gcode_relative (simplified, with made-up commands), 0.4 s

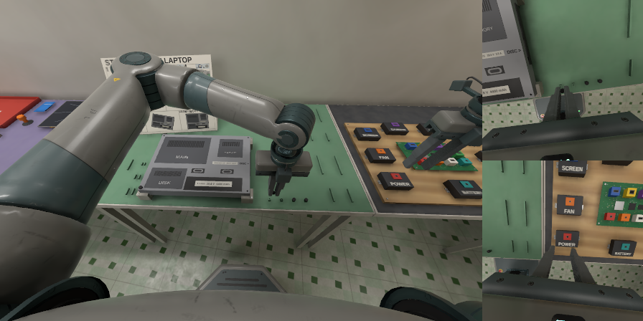R 453 -507 138, 0 0 -100, -10 -100 0, 40. L 395 -94 62, 1 0 -100, -1 -100 0, 10. Base. Camera 130 -2 545, 62 2 -78, 3 -100 0

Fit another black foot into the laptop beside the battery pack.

T1 G91 G1 X0.0 Y0.3 Z0.2
T2 G91 G1 X3.8 Y58.4 Z11.6 A0.0 B0.0 C0.0 S0.2
